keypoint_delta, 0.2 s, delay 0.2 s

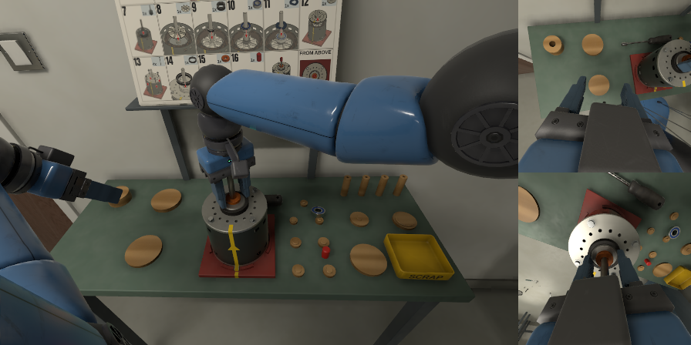R -73 358 364, 0 100 0, 84 0 54, 46. L -321 304 332, 20 82 54, 94 0 -34, 66. Base. Camera 1314, -3 64 77, 100 5 0

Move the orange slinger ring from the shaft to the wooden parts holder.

R500501500538499525461499475 L500500500 B500500500
